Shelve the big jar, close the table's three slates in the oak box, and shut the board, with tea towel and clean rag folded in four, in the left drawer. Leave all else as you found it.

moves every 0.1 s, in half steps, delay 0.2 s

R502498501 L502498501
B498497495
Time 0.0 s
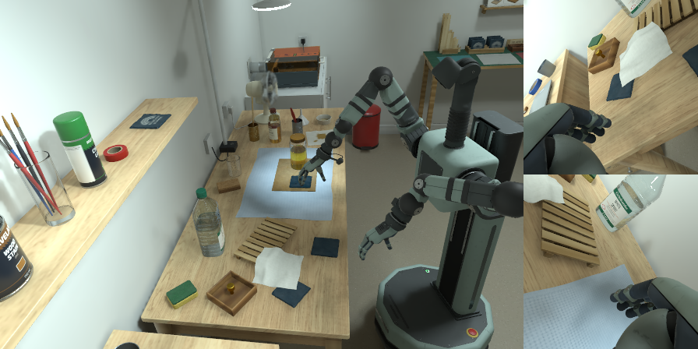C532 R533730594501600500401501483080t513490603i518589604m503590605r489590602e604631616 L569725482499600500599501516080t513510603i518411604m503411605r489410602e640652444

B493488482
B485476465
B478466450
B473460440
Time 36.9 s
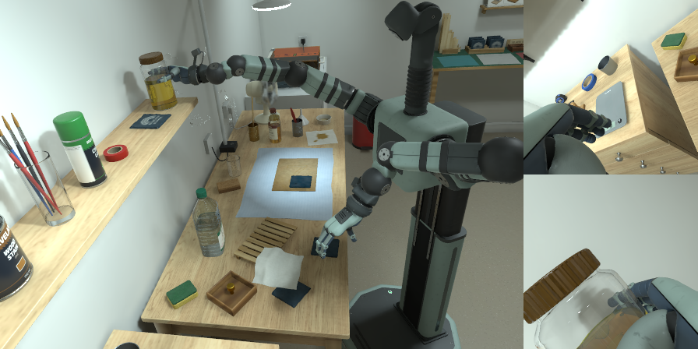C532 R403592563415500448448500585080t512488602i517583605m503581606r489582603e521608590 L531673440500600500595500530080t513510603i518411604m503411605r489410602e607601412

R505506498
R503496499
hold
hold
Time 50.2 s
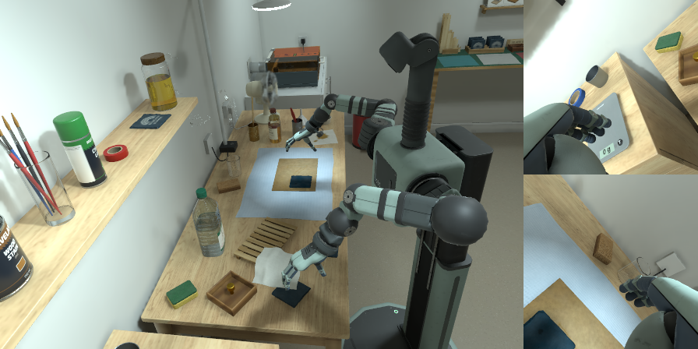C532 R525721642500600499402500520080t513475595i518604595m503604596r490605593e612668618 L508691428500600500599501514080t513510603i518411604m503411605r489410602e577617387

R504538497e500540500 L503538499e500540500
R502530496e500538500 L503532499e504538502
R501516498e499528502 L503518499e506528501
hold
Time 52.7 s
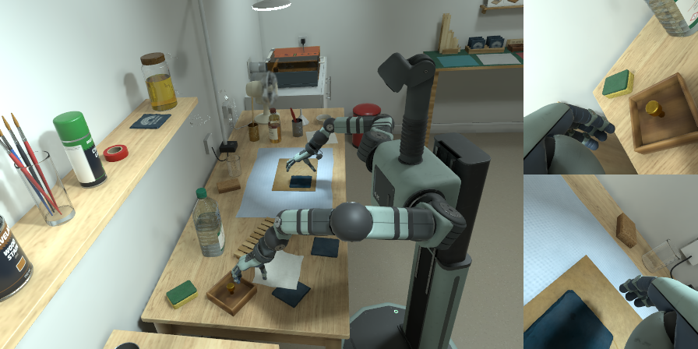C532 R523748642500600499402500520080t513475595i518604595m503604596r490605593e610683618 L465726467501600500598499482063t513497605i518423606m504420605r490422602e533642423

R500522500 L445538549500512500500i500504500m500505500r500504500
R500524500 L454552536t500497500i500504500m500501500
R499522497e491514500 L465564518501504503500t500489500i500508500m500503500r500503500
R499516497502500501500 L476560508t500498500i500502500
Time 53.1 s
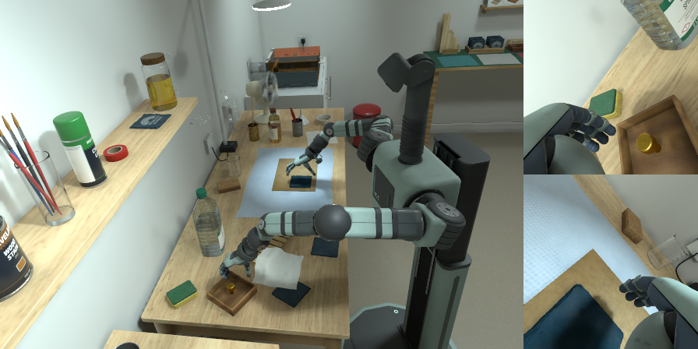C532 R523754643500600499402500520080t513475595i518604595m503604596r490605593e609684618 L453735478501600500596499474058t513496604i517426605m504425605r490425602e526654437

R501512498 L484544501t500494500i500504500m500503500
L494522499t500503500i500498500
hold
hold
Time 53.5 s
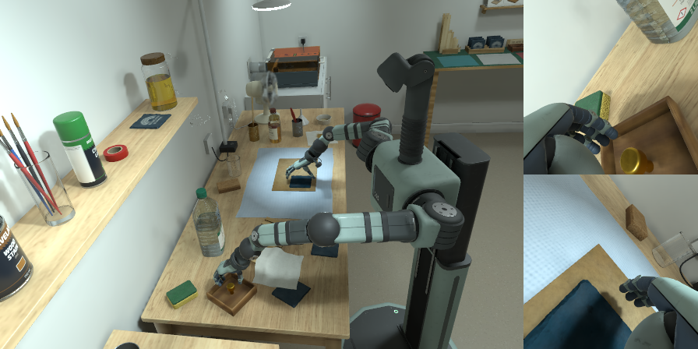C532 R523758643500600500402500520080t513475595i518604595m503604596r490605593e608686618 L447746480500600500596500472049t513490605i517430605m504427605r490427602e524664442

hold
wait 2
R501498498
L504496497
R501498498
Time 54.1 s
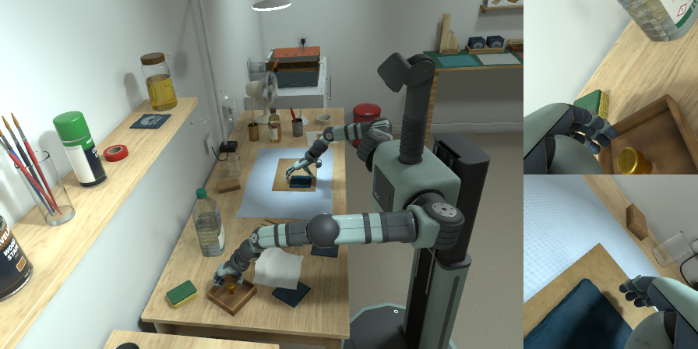C532 R523758643500600500402500520080t513475595i518604595m503604596r490605593e608686618 L447747480500600500596500473052t513493605i518429605m504428605r490427602e524664442

L504498497
hold
hold
L501502498m500501500r500501500
L499504497t500499500i500502500m500502500r500502500
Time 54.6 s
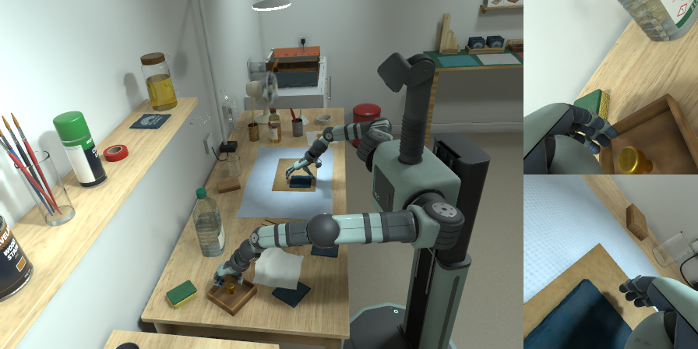C532 R522758643500600500402500520080t513475595i518604595m503604596r490605593e608686618 L447746480500600500596500473052t513493605i518429605m504428605r490427602e524663441

L496510498500498500500t500498500m500501500r500503500
L495514497t500490499i500506500m500502499r500504500
L497516496t500498500i500503500m500503500r500502500
L499514497t500496500i500503500m500502500r500503500
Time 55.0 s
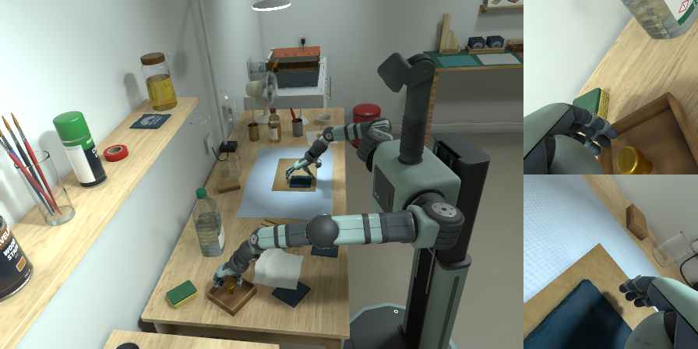C532 R522758643500600500402500520080t513475595i518604595m503604596r490605593e608686618 L446749480500600500596500473047t513490605i517431605m504429605r490430602e524666443

L503512499t501489499i500508500m500505500
L503508499t500501500i500500501m500502500
L503504499t500502500i500499500
hold
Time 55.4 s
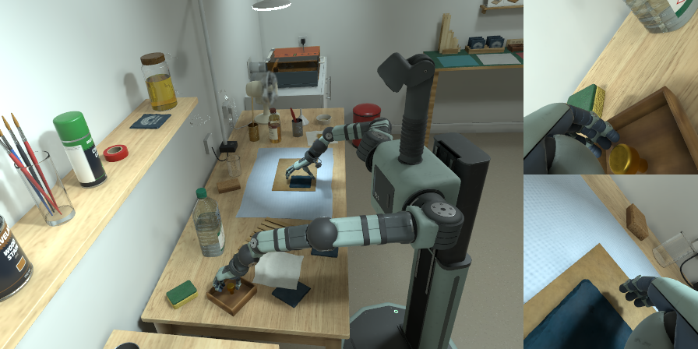C532 R522758643500600500402500520080t513475595i518604595m503604596r490605593e608686618 L446752480500600500596500474034t513482604i517437605m504434605r490433602e524668444

hold
Li500499500
Lt500498500i500502500m500501500r500502500
Lt500495500i500505500m500505500r500505500
Lt500491500i500509500m500508500r500508500
Lt500489500i500511500m500511500r500510500
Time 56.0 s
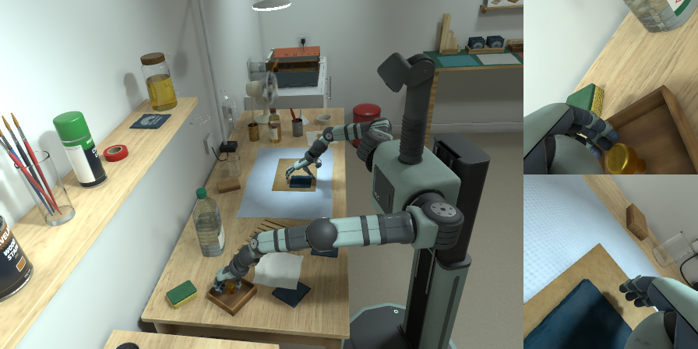C532 R522758643500600500402500520080t513475595i518604595m503604596r490605593e608686618 L446752480500600500596500473038t513486604i517435605m504435605r490435602e524669444

Lt500489500i500511500m500511500r500511500
Lt500500499i500499500m500499500r500505500
Lt501493497i500503498m500498499
Lt501485495i500507497m500499499
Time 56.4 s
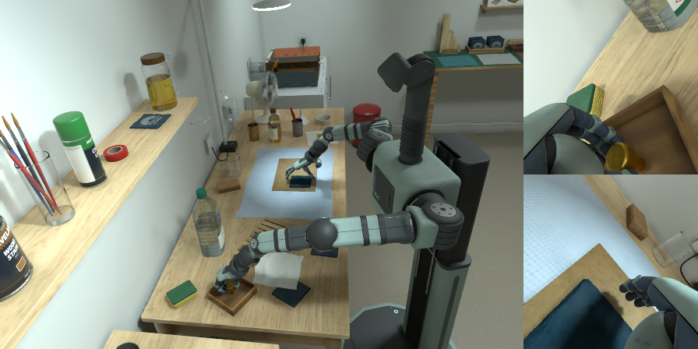C532 R522758643500600500402500520080t513475595i518604595m503604596r490605593e608686618 L446752480500600500596500473023t513479605i518443606m504444606r490446602e524668444

Lt502482494i500510496m500503498
Lt501484495i499511497m500503499
Lt502483495i499513497m500506499r500502500
Li499514497m500505499
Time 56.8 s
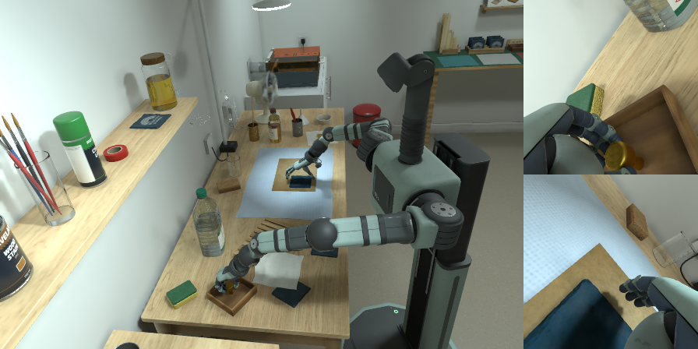C532 R522758643500600500402500520080t513475595i518604595m503604596r490605593e608686618 L446752480500600500596500473021t513476603i518442605m504443604r490445602e524669444

hold
Lt502483495m500505499r500501500
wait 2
L504494497
L504490497
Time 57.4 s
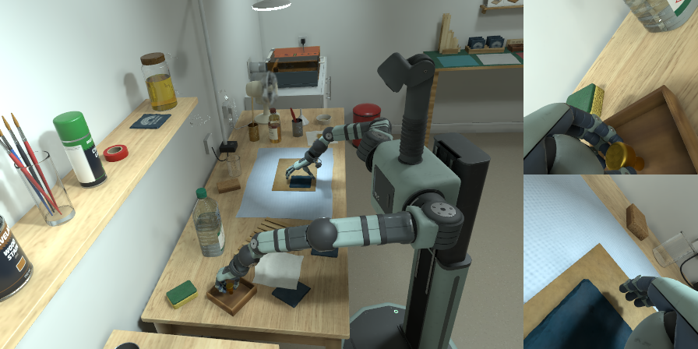C532 R522758643500600500402500520080t513475595i518604595m503604596r490605593e608686618 L446752480500600500596500473020t513477604i518443605m503444605r490448602e524669444

L501486498
L501482498
L503480499
L503480499
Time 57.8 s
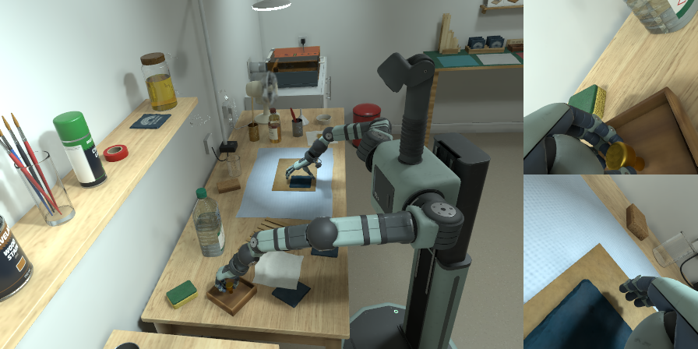C532 R522758643500600500402500520080t513475595i518604595m503604596r490605593e608686618 L446750480500600500596500473020t513476604i518443605m503444605r490448602e524667443

L503480499
L504480497
L504480497
L503480499
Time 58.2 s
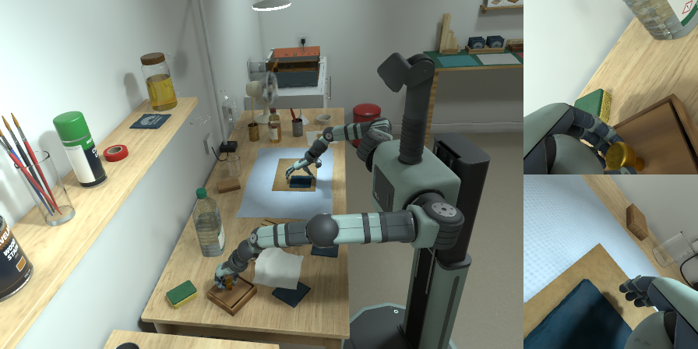C532 R522758643500600500402500520080t513475595i518604595m503604596r490605593e608686618 L446746480500600500596500473020t513476604i518443605m503444605r490448602e524664443

L503480499
L504482497
L502484496
L501488498
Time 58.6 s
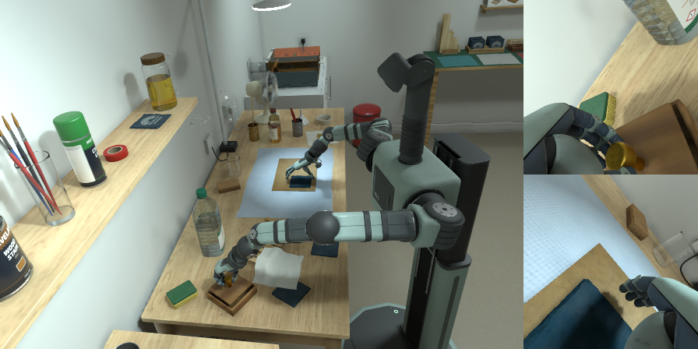C532 R522758643500600500402500520080t513475595i518604595m503604596r490605593e608686618 L446742480500600500596500474020t513476604i518443605m503444605r490448602e525661442

L503492499i499514496m501505498
hold
hold
hold
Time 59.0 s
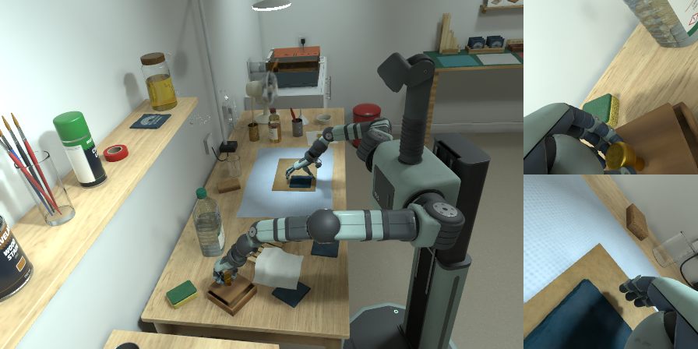C532 R522758643500600500402500520080t513475595i518604595m503604596r490605593e608686618 L446741480500600500596500473020t513476604i518443605m504444605r490448602e525660442

L511486487
Rr500499501 L519472474
R503500499 L530458457
Ri500499500 L540456444501500498500e521456433
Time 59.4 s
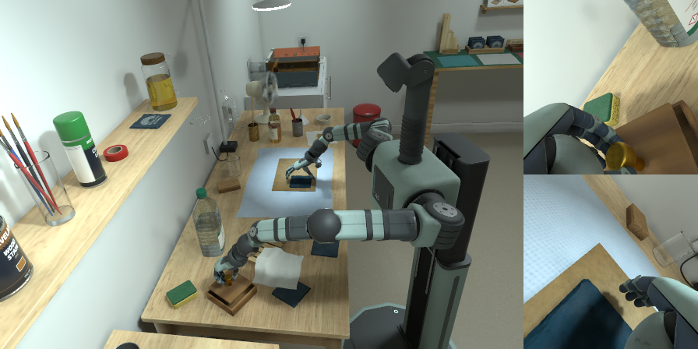C532 R522758643500600500402500520080t513475595i518604595m503604596r490605593e608686618 L448738477500600500596500473020t513477604i518443605m504444605r490448602e526656438

R503500499t500501500m500499500 L547464434
R503500499t500501501m500499501 L550476429
Rt500503502i500498502 L551482427
R502502501t500499500i500500501r500499501 L549484426
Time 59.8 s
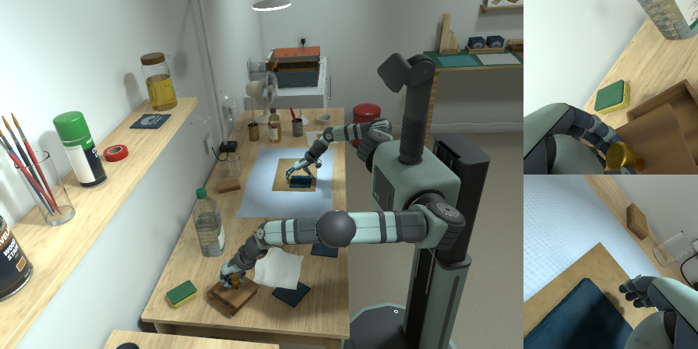C532 R522758643500600500402500520080t513475594i518603595m503604596r490604594e608686618 L457731464500600500596500473020t513477604i518443605m504444605r490448602e531647422

Rt500500499m500499500 L549484426
R503500499t500499500 L550482424
R503500499t500501500 L552482425
R502502501t500499499i500499500m500500501 L551484427e554492435
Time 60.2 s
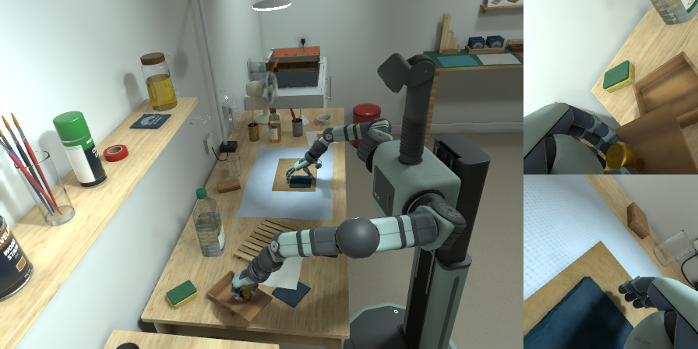C532 R522759643500600500402500520080t513475595i517603596m503602597r490603594e608686618 L467727448500600500596500473020t513477604i517443605m504444605r490448602e541641407

Rt500501500m500501500 L551484427
R503500499i500496502m500499501r499499500 L549484426
R503502499t500499499i500499500 L549484426
Rt500501501 L548484428
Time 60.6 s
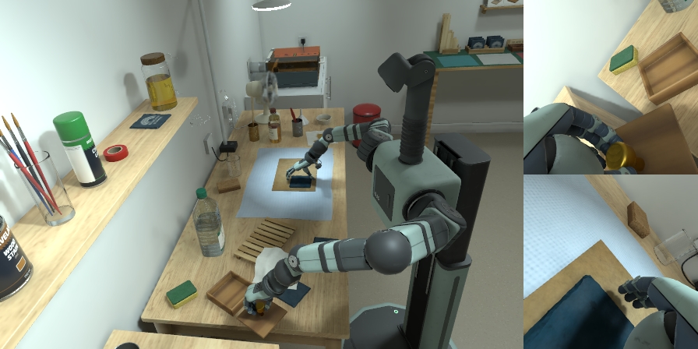C532 R522759643500600500402500520080t513476595i517601597m503603597r490603595e607686618 L477724432500600500596500473020t513477604i517443605m504444605r490448602e553640394

Rt500503502i500498501m500498501 L541486442
Rt500511506i500493503m500496501 L529490458t503483495m500506498
R502500501t500518508i500488505m500493502 L515494478500500500500
Rt500498499i500503499m500502500 L505498494
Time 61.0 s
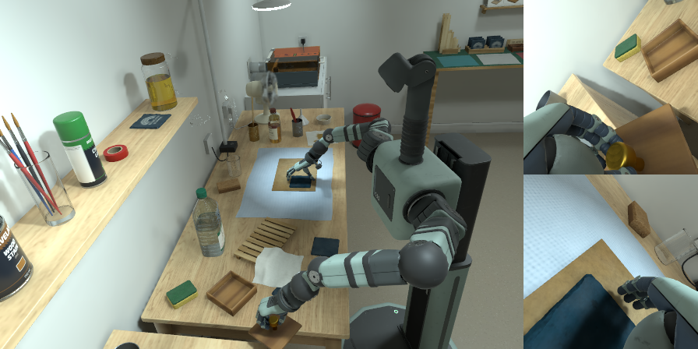C532 R523760643500600500402500520080t513479597i517598598m503600598r489602595e607687618 L486721419500600500596500473020t513477604i517443605m504444605r490448602e565640385

Rm500504499
hold
hold
hold
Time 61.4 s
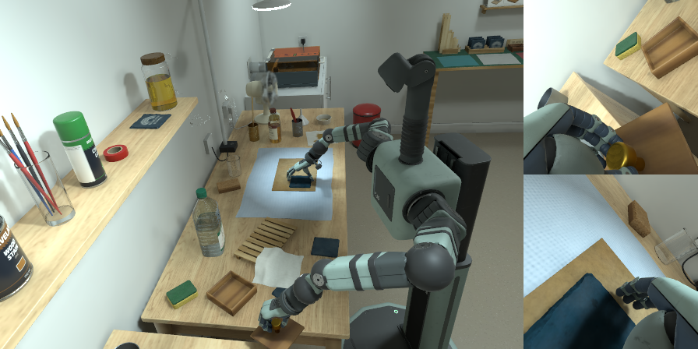C532 R523760644500600500402500520080t513479597i517600598m503602598r489602595e607687618 L486721418500600500596500473020t513477604i517443605m503445605r490448602e566640385

R501500498
R501504498
hold
R503504499
R503504499
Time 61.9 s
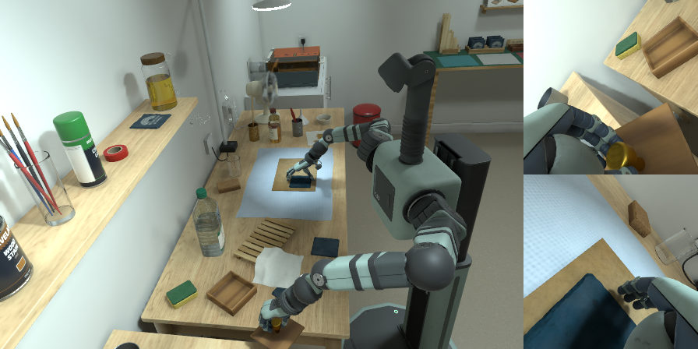C532 R522761644500600500402500520080t513478596i517601597m503602598r489602595e607687618 L486721418500600500596500473020t513477604i517443605m503445605r490448602e566640385

R503504499
R502504501
R502504501
R501502498
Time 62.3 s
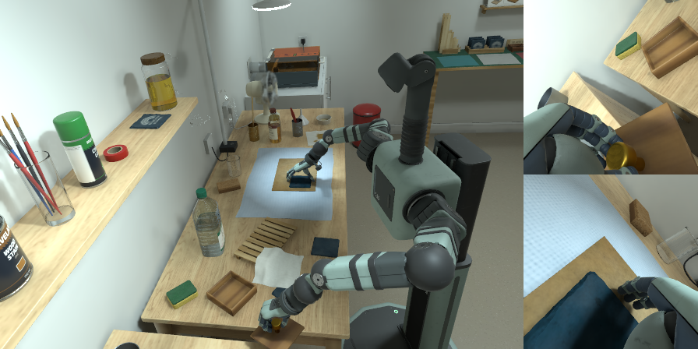C532 R523762644500600500402500520080t513478596i517601597m503602598r489602595e607687618 L486721418500600500596500473020t513477604i517443605m503445605r490448602e566640385

R501504498
R503506499501500498500
R503498499500500500500
hold
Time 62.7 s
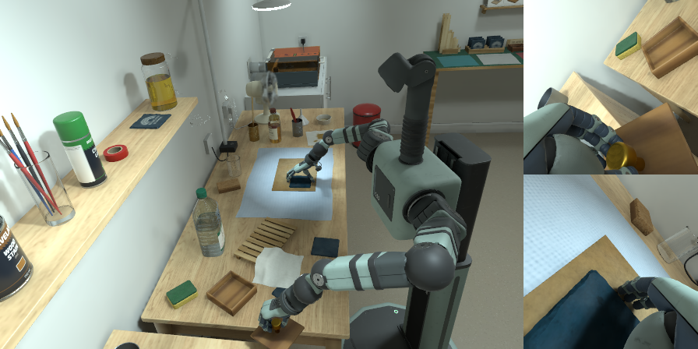C532 R522763644499600500402499520080t513477596i517601597m503602598r489602595e606687618 L486721418500600500596500473020t513477604i517443605m503445605r490448602e566640385

hold
hold
Lt501482495
hold
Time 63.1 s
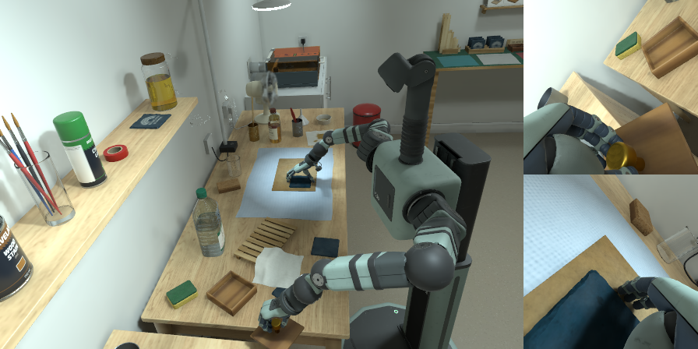C532 R522762644499600500402499520080t513477596i517601597m503602598r489602595e607687618 L486721418500600500596500473020t513477604i517443605m503445605r490448602e566640385

R501498498501500498500t500502501i500498501m500498501r500499501
R501500498t500505504i500494504m500494504r500496503
Rt500509505i500491506m500491506r500492505
Rt500510506m500488507r500490506
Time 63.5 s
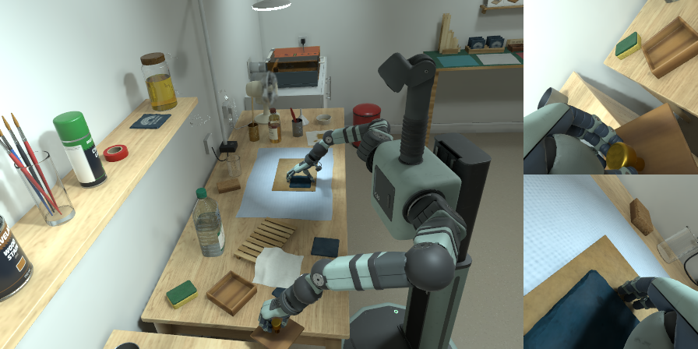C532 R522762644500600500402500520080t513478597i517600598m503602598r489602595e606687618 L486721418500600500596500473020t513477604i517443605m503445605r490448602e566640385

R504504500i500494503m500493503r500495503
Rt500496498m501490504r500496503
R506506501t500508503i500493503m501495501r501500500
R507504499t500514505i500492503m500495501r500499500
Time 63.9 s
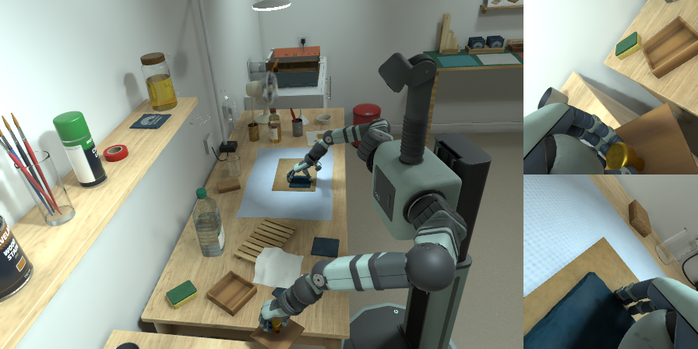C532 R522762644499600501402499520080t513482600i517594602m503598602r489594600e606687618 L486721418500600500596500474020t513477604i517443605m503445605r490448602e566640385

R507504499t500516506r500498500
Rt500514505r500499500
R504504500
R504502500t501512504i500492503
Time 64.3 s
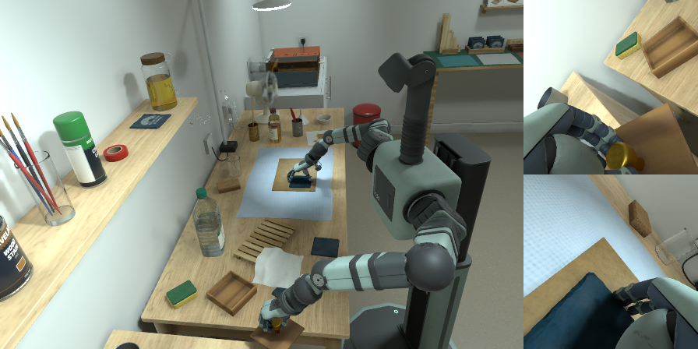C532 R522761644499600501402499520080t512484601i518594602m503596602r489593600e606687618 L486721418500600500596500473020t513477604i517443605m503445605r490448602e566640385

hold
Rt501511503
Ri500491503
R504502500t500510503
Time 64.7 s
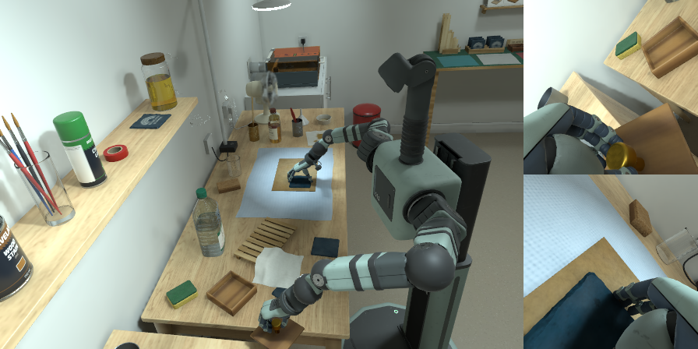C532 R522761644500600501402500520080t513485602i518594602m503596602r490594600e606687618 L486721418500600500596500473020t513477604i517443605m503445605r490448602e566640385

hold
hold
R503502499
hold
Rt501511504
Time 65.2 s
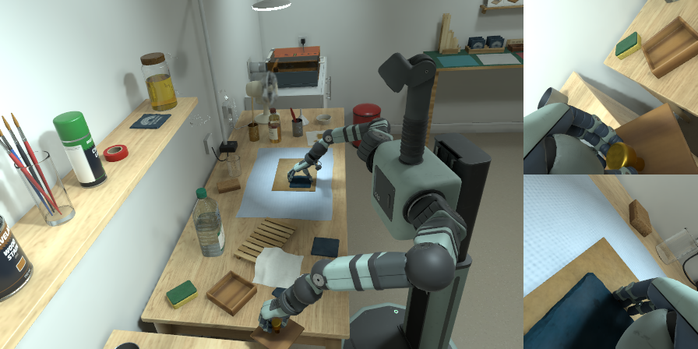C532 R522761643500600501402500520080t513485601i518593603m503595603r490593600e607687618 L486721418500600500596500473020t513477604i517443605m503445605r490448602e566640385

hold
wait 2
R502498501t501510503
hold
R503496499m500498501
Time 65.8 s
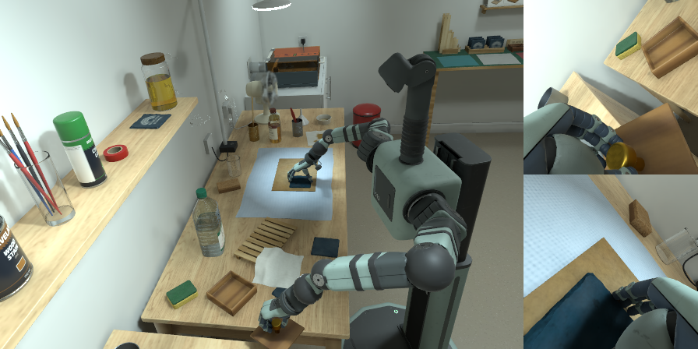C532 R522761644500600500402500520080t513486602i518592603m503594603r490593600e606686618 L486721418500600500596500473020t513477604i517443605m503445605r490448602e566640385

R503492499
R503490499t500507502 Lt500483495m501505497
R503492499t499507502
R503490499t499507502i500497501m500498500
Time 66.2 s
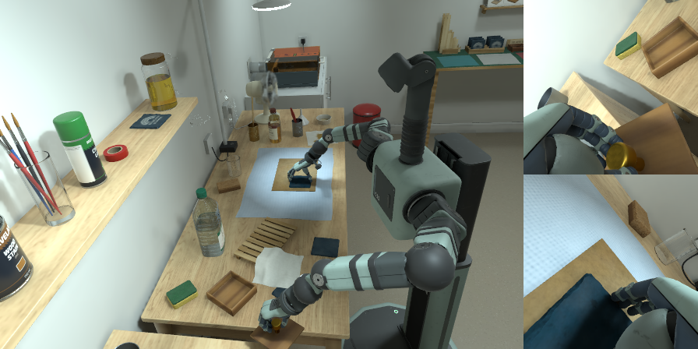C532 R522759644500600500402500520080t514492604i518588604m503593604r490593600e607686618 L486721418500600500596500473020t513477604i517443605m503445605r490448602e566640385

R503488499t499507502m500497501
R503488499t500493498i500505499r500498502 Lt502482495
R503488499
Rm500500501
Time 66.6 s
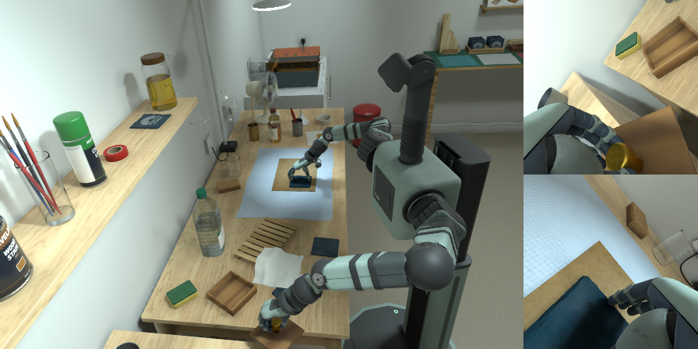C532 R522757644500600500402500520076t513499606i518584606m503590604r490593600e607685618 L486721418500600500596500473020t511477604i517444605m504444604r490448602e566640385

hold
Rr500499500 Lt503482494
Rt500497499i500502499m500502499r500502499
R503502499503500499500t500499500i500501500m500499500r500499500
